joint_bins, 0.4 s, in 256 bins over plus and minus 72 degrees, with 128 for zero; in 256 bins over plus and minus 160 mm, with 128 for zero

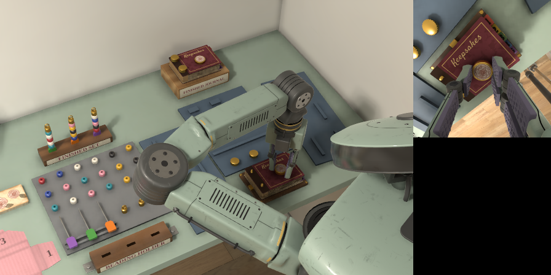R joints -25 106 82 128 72 87 -37, 501 -246 65, 0 0 -100, -92 -40 0, 28. Torso joints 618. Base. Camera -27 693 1328, 42 -52 -74, -76 -64 2

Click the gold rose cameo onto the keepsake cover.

128 127 129 129 129 127 128 39 128 128 128 128
